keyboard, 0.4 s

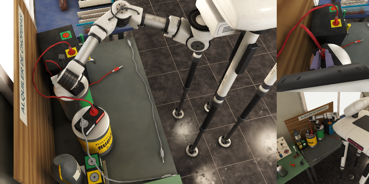R -340 1003 702, -33 74 59, 87 0 50, 15. Base. Camera 1305, 0 85 52, 100 0 0

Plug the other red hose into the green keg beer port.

> z18
